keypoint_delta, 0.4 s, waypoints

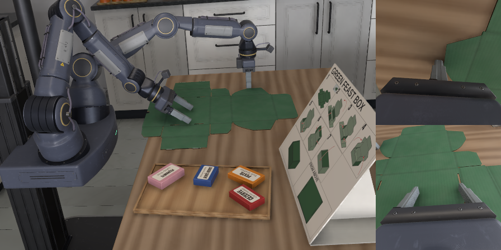R -55 682 1462, 80 60 -5, -7 0 -100, 100. L 188 687 1699, 0 100 0, -6 0 -100, 0. Base. Camera 699, -4 45 89, 100 8 0

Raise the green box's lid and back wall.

R501509499495508500495508500 L501500491499500500499500500 B500500500
